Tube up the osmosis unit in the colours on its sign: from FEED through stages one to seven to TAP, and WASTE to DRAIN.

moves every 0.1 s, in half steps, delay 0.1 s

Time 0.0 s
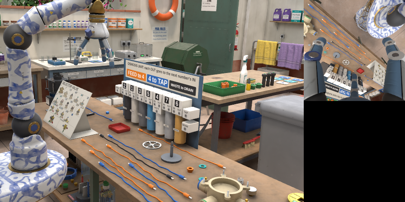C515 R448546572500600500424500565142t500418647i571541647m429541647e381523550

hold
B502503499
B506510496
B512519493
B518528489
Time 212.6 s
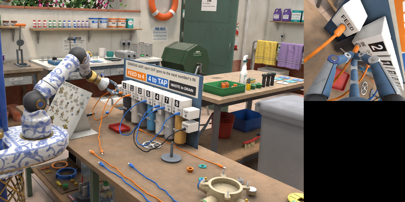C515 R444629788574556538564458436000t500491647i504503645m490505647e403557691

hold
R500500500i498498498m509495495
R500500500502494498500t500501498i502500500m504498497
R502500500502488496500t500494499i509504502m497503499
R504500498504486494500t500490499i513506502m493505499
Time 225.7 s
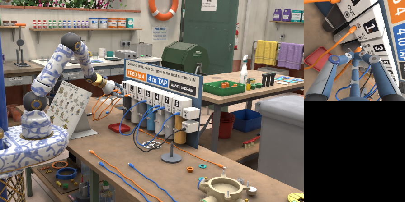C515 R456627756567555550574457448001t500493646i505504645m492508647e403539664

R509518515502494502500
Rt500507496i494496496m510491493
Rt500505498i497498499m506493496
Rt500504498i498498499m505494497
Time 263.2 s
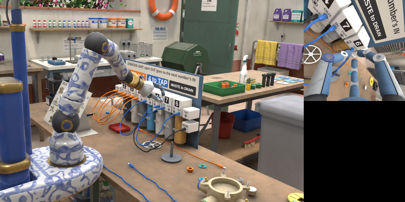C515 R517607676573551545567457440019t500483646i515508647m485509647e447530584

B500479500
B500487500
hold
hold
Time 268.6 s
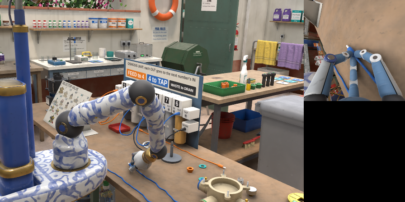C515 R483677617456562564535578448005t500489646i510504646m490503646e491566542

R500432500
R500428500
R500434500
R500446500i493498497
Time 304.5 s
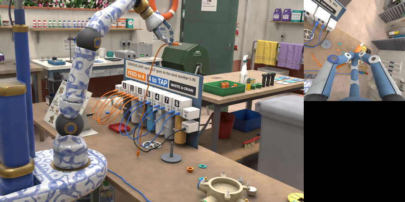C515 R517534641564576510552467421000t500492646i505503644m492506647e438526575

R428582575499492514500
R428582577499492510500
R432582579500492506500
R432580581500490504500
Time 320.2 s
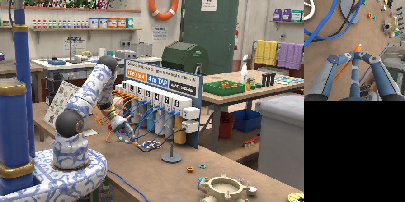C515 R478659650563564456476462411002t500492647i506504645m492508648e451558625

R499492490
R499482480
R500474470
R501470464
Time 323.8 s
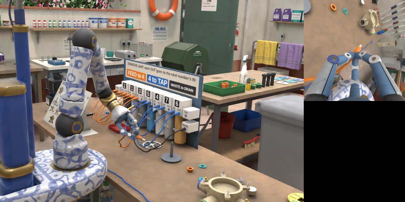C515 R485631602563564456476462411002t500492647i506504645m492508648e434526581

R520470477498500498500
R529456464496500496500
R535446456496498494500
R544434445496498494500
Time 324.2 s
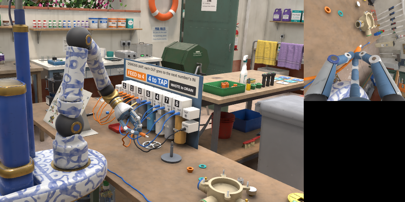C515 R490623595565562455475461411002t500492647i506504645m492508648e427524573

R549424433494498494500
R552416426495496492500t500505498i496497498m507493495
R554410424495494492500t500506497i495497497m509492494
R552406424495492492500t500507497i494496497m510491494
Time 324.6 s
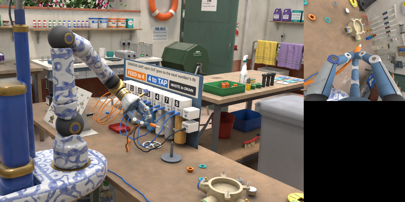C515 R502605580569557455476460412001t500492647i506504645m492508648e412524559

R549406427494492494500t500508496i493496496m511491493
R541410439496490494500i492495495m512490492e438516469
R533414454496488494500t500509496i491495495
R524420478496486496500
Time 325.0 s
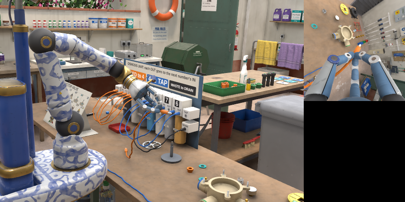C515 R511586567574554459481458411000t500492647i505503645m492507648e399527552

R514428501498486496500t500509495
R504434526498484496500m513490492
R496438552498482498500t500507497i495496497m510491494
R486446577500480500500t500506497i496497497m508492494
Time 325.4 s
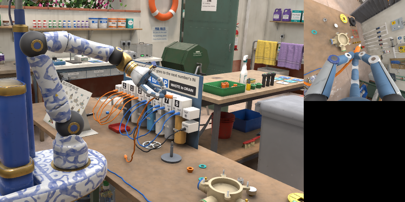C515 R512572572579552467491457410000t500492647i505503645m492507648e395529548

R477456599500478498500
R466470614500474498500t500507496i494496496m510492493
R461484619500472500500t500508496i493496496m511491493
R457498621500472500500t500509495i492495495m512490492
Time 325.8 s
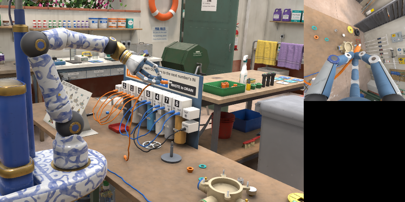C515 R505565595584551482507457410000t500492647i505503645m492507648e398528547

R455508621500472500500t500510495i491495495m513490492
R453518619500470500500
R451528617500470500500i492495495
R451534617502470500500
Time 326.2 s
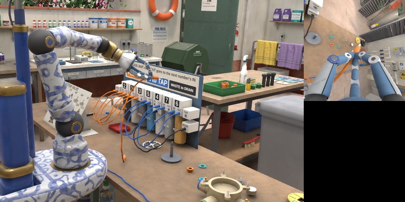C515 R495568621586551499525457413000t500492647i505503645m492507648e403526550

R453538617502470500500
R453544615500470500500
R454548613500470500500
R458552613502472500500
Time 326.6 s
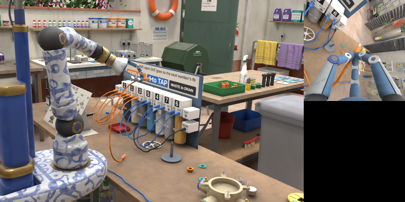C515 R485577645585551517542456421000t500492647i505503645m492507648e412524559

R460554613502474500500
R462556613500474502500
R464558614500476502500
R468560614502478500500
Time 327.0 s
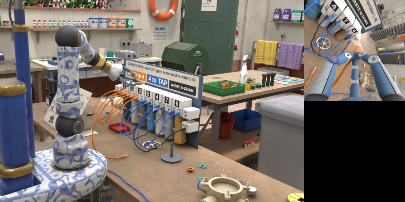C515 R477588670580551531555456429000t500492647i505503645m493507648e424524575

R472562614502480500500
R474564614500480502500
R477564615500482502500
R481566615502484500500
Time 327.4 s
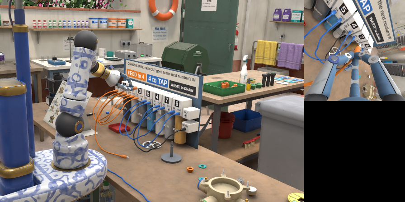C515 R470600694575552541564457437000t500492647i505503645m493507648e436532596

R484568613502486500500e539564601
R486568613500486502500
R492568614500486502500
R496566608502488500500
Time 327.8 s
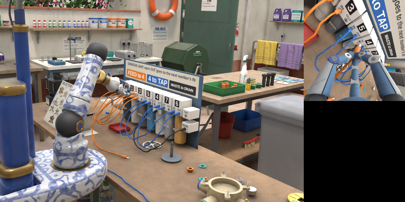C515 R467614718571553547570457443000t500492647i505503645m493507648e442546617

R501562598502490500500
R508554583500492500500
R511546565
R515536547502496500500
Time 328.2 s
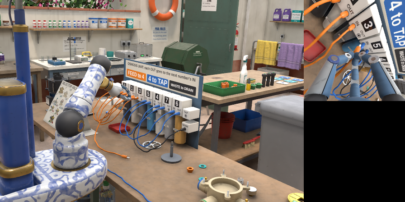C515 R468626736568553550573457446000t500492647i505503645m493507648e442562631

R518526533
R513514517
Rt500508496i493496496m511491493
Rt500506497i497498498m508493495
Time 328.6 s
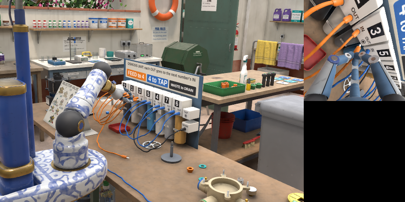C515 R470629741568553551573458447000t500492647i505503645m492507648e443567634

Rt500505498i498498499m506494496
hold
hold
hold
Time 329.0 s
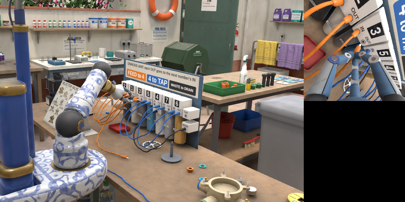C515 R470629741568553551573458447001t500492647i506503646m492507648e443567634

R500500500
hold
hold
hold
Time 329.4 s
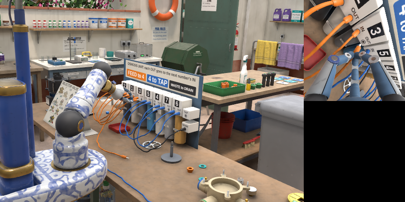C515 R470629741568553551573458447001t500492647i506503646m492507648e443567634

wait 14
R502500500
R510500505500504500500
R517500511500510500500
R519500511
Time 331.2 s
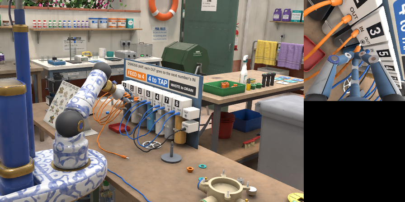C515 R472629742569553549572458444001t500492647i506503646m492507648e442569635

R515500509498504500500
R513498509
R511500509500500500500
R509498509
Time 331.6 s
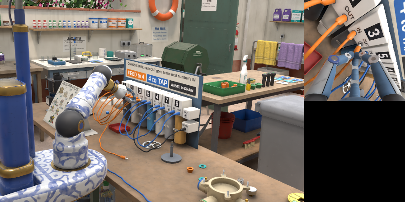C515 R475629744570553547571457444001t500492647i506503646m492507648e442572637

R512496507
R511498509
R516500507i496498498m507493495
R518500507t500507497i495497498m509493495
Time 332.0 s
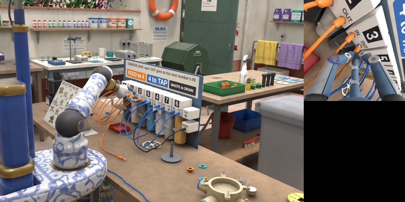C515 R477629745570553548571457444001t500491647i505503645m492507648e443574637

R518500507t500508496i494497497m510492494
Ri494496496m511492493
Ri495497497
R502500500t500507497i496497498m510494495
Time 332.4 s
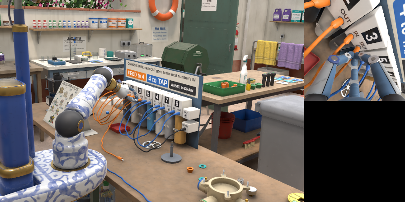C515 R478629746570554548571458444000t500491647i504503645m492505648e443575638

R496500496
R496500496m510494494
Rt500509495i494496496m511493493
Rt500508496i494497497m511494494
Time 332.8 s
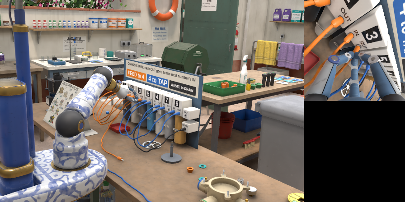C515 R477629745570553548571457444000t500491647i505503645m492505648e443574637

Rt500506497i497498498m508495496
hold
hold
R498500500
R496500500
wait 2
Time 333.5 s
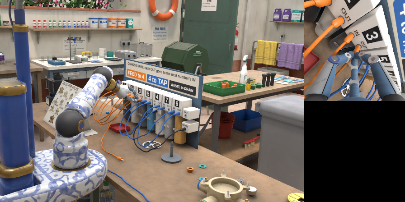C515 R477629746570553548571457444000t500491647i505503645m491505648e443574638

Rt500507496i495497497m510494494
Rt500508496m511493494
R498500498502500498500t500507496i496497497m509494494
R500500498506498494500t500500498i502501499m502498497
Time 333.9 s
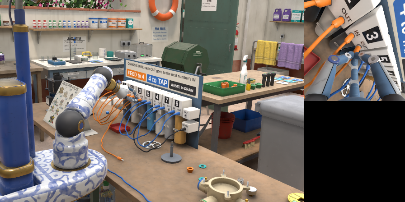C515 R477629745570552548570457443000t500491647i505503645m492505648e442574637

R502500500509494489500t500492499i510505501m494503498
R502502500509494487500t500490500i512507502m492504499
R502506500509494487500t500490500m492504500
R504508500511494487500t500495500i505503501
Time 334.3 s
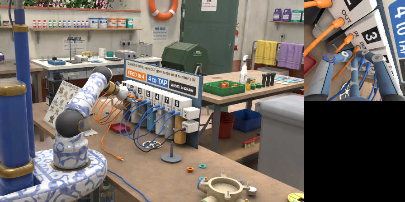C515 R477630746572543554569455443020t500482647i515509647m485509646e442572637

R502508500509494487500t500499500m498501500
R500508498507496490500
R498508498504498494500
hold
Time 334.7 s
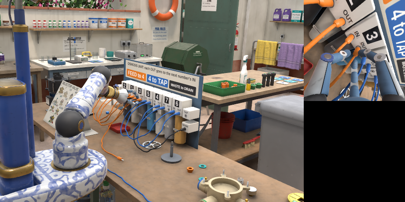C515 R478631746573535558567453443023t500481646i517510647m483510646e441572637

hold
hold
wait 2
R504500500m500500501
hold
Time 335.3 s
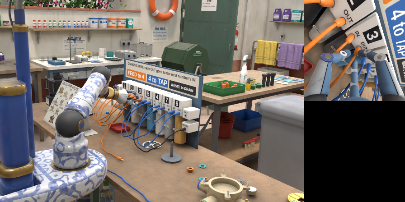C515 R477631746574534558567453443023t500481646i517510647m483510646e441572637

hold
hold
R504500500500500498500t500501501i498499500m503498500
R506500502t500505500i495497500m506497499
R506500502m506497499
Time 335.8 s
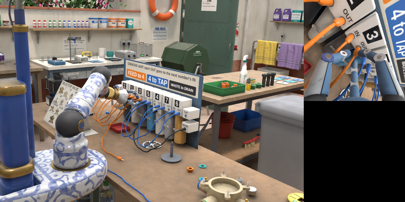C515 R478631746574534558567453443019t500482647i515509647m486508647e442573637

Rt500506500i495497500m505497500
Rt500505500i500500499m504497500
R502500502t500505500i500500499m504497500
R504498502t500502500m505497500
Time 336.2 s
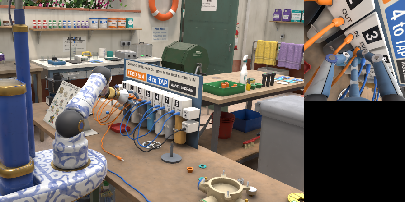C515 R479631746574534558567453443010t500488647i513508647m490506647e442573637

Rt500508496i489494495m510494494
R506496502t500516491i479488488m520488486
R506496504t500522486i472484481m527485478
R510496505t500521487i475485482m526485479
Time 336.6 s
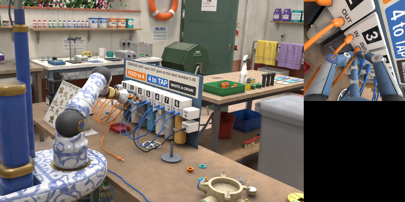C515 R479631746574534558567453443005t500490646i510506646m492505647e442573637

R516498507t500516491i480488487m521488485
R520500507t500512494i485491492m516491490
R523500510t500508496i490494495m511494493
R527500512t500506497i493496497m508496495
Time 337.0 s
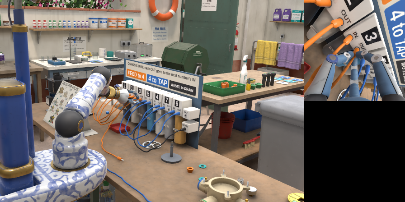C515 R479630747573534559567453443006t500489647i510507646m491504647e442573637

R529500512
R529498510
R533500512t500508497i492494496m511496495
R535500515t500510496i491494496m512495495
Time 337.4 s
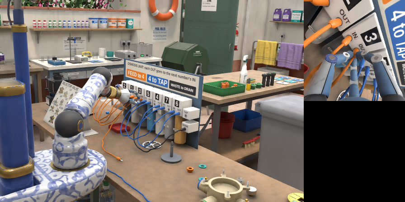C515 R481630747573535559568453444007t500488647i509506645m489504646e443574637

R539500515i491494496m513495494
Rt500512495i490493495m515494493
R539502515t500513494i489493494m516494492
Rt500514494i488493494m517494492
Rt500515493i487492493m518493491
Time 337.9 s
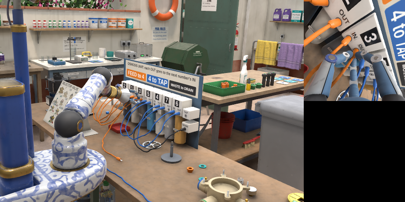C515 R481630747573535559568453444007t500487647i509506645m489503646e443574637

R535502515t500516493i486491492m519493490
R521502508t500517492i485491491m520492489
R506502500
R498502500t500512494i489494494m515495492
R496500498t500503498i498499499m504501498
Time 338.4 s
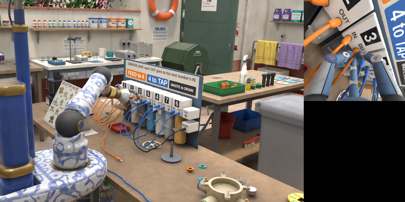C515 R480630747573534559567453443007t500487647i509506645m490503646e442573637

R496494496t500496499i505502501m496505500
R493486491500502500500t500496499i505503501m495505500
R488478477500504500500t500496500i505503501m494505501
R483476463500508502500m497502501
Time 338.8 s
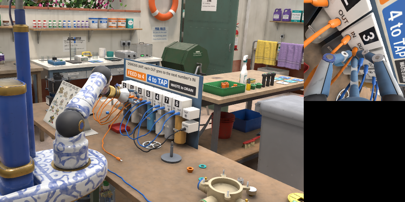C515 R479628745574534558566453442017t500483646i514508646m486508646e442570636

R476476440498516504500t500499500i501500500
R472478420498522504500
R467486397496530506500t500501500
R464494385495536508500
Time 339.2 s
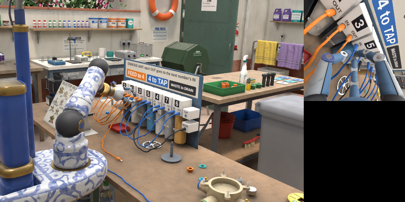C515 R473624728581537546559454434019t500482646i515508646m485509647e439560630

R463504381495542510500
R463512383495546510500
R466524385495548512500
R468532389497548512500
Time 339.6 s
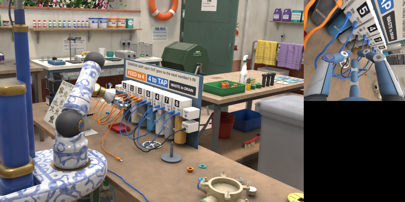C515 R466627703588544520540455420019t500483647i515508646m485509647e435554627

R470540393499550512500
R471546398499552512500
R473554402499552514500
R477558406501552514500
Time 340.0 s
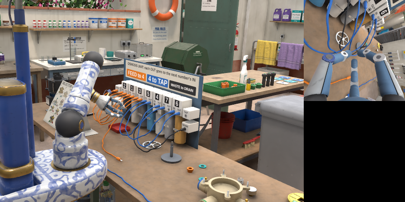C515 R460636680585551489514458410019t500483647i515508646m485509647e434555628

R481564408501552514500
R483568410503552512500
R486574415505552512500
R490578419505548512500e537528511
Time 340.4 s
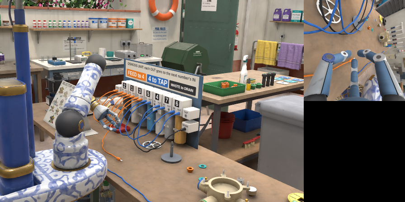C515 R456650661571559462484461409019t500483647i515508646m485509647e438559630

R495576429505540510500
R500570442504532506500
R505560460502520504500
R506546476502510504500
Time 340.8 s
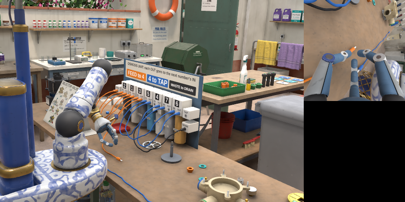C515 R455665648558563449466462414019t500483647i515508646m485509647e444565632

R505524488
hold
R500500500
R500500500
R500502500
R504512494
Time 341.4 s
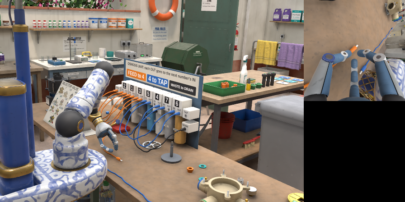C515 R456669647557564448465462414019t500483647i515508646m485509647e445566632

R507522488
R509528487500498500500
R509530487
R509528489
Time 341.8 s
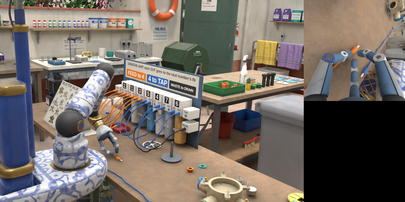C515 R457673644557564449466462414019t500483647i515508646m485509647e446569634

R507522492
R504516496500500500500
R502514498t500503500i498499500m503498500
R500514498t500504500i496498500m504497500
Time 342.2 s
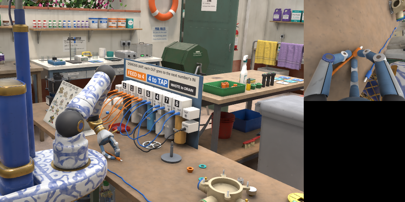C515 R459678643557564449466462414017t500485646i515508646m486509647e447571635

R500514498t500503501i496498500m503496500
Rt500501502i496498500m502496500
Rt500501502i496498500m502495500
Rt500501502i500500499m498497500
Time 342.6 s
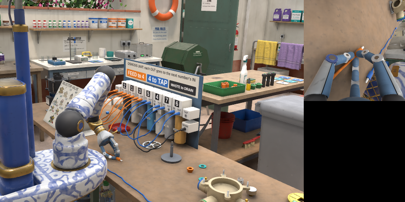C515 R459678643558564449465462414008t500492645i512507647m491509647e447572635

Rt500498501i497498499m500496499
Rt500501499i492496496m505493497
R500506494t500502499i490495496m507491496
R500492496t500503499
